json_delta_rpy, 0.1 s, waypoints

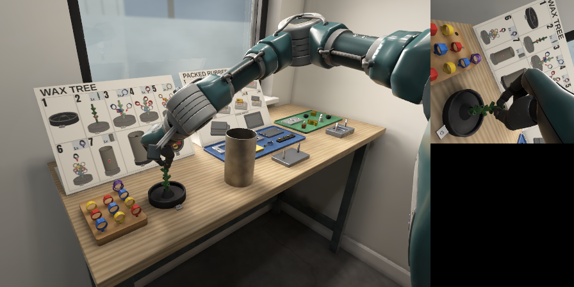R 580 -67 108, 16 -36 -92, 98 17 11, 0, tips 15 38 124, 16 55 125, 6 45 63, -10 43 56, -22 42 51. Camera 142 303 414, 55 -73 -41, -79 -61 2

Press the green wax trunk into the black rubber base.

{"arm": {"position": {"x": -0.1, "y": -1.1, "z": -0.6}, "rotation": {"roll": 0.0, "pitch": 0.5, "yaw": -0.8}, "thumb": {"thumb_x": 2.5, "thumb_y": 15.1, "thumb_z": -5.8}, "index": {"index_x": 2.7, "index_y": -15.1, "index_z": -6.3}, "middle": {"middle_x": 0.0, "middle_y": 0.0, "middle_z": -0.1}, "ring": {"ring_x": -0.2, "ring_y": -0.2, "ring_z": 0.2}, "little": {"little_x": 0.5, "little_y": -0.3, "little_z": 0.2}}}
